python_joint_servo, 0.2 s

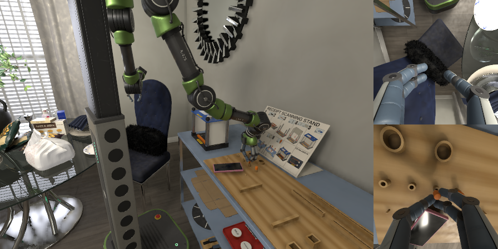R joints 20 18 54 31 -85 64, 519 -334 54, -1 -11 -99, 0 -99 11, 0, tips 0 -9 144, 12 14 148, -12 2 144. L joints 59 12 95 -42 -109 -94, 248 638 254, 0 0 -100, -93 37 0, 32, tips 0 25 145, 12 -25 146, -12 -25 147. Torso joints 831. Base. Camera -256 -867 582, 53 77 -34, 82 -57 -2
right.servo_j([0.347, 0.316, 0.936, 0.546, -1.490, 1.112])
right.gripper.move(0.000)
right.move_thumb(0.000, -0.009, 0.144)
right.move_index(0.012, 0.014, 0.148)
right.move_middle(-0.012, 0.002, 0.144)
left.servo_j([1.036, 0.210, 1.658, -0.733, -1.895, -1.645])
left.gripper.move(0.032)
left.move_thumb(0.000, 0.025, 0.145)
left.move_index(0.012, -0.025, 0.146)
left.move_middle(-0.012, -0.025, 0.147)
torso.move(0.831)
base.move(0.000, 0.000, 0.000)

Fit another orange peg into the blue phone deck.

right.servo_j([0.278, 0.229, 1.232, 0.547, -1.669, 1.209])
right.move_thumb(0.000, -0.001, 0.141)
right.move_index(0.012, 0.001, 0.143)
right.move_middle(-0.012, 0.001, 0.143)
left.gripper.move(0.033)
